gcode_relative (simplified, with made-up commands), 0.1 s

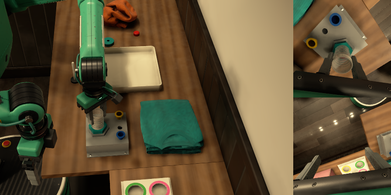R 464 -455 266, 0 0 -100, 0 100 0, 110. L 534 -161 111, 0 0 -100, -63 -77 0, 42. Base. Camera 758 -985 1077, -5 69 -72, 99 11 3

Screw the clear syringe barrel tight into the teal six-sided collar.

T2 G91 G1 X0.1 Y-0.1 Z0.0 A0.2 B0.4 C-11.1 S37.2
